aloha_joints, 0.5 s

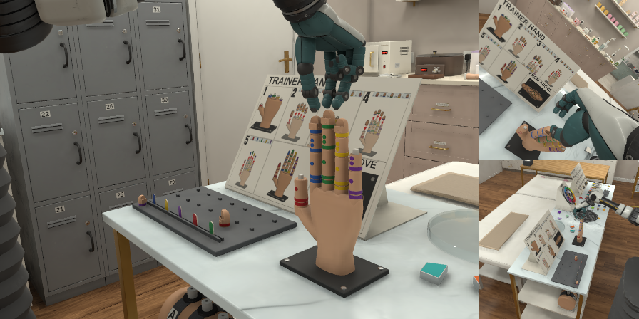R joints 21 56 78 62 -68 -15, 490 -576 251, 0 0 -100, 100 7 0, 23, tips 15 28 124, 24 66 125, 6 66 125, -10 40 66, -22 40 59. Torso joints 453. Base. Camera -3 -1021 331, 58 78 -24, 79 -61 -5
[0.367, 0.977, 1.362, 1.078, -1.184, -0.261, 0.23, 0.015, 0.028, 0.124, 0.024, 0.066, 0.125, 0.006, 0.066, 0.125, -0.010, 0.040, 0.066, -0.022, 0.040, 0.059, 0.453, 0.000, 0.000, 0.000]

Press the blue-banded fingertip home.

[0.364, 0.954, 1.338, 1.063, -1.169, -0.281, 0.23, 0.015, 0.028, 0.124, 0.024, 0.066, 0.125, 0.006, 0.065, 0.125, -0.010, 0.040, 0.066, -0.021, 0.039, 0.059, 0.453, 0.000, 0.000, 0.000]
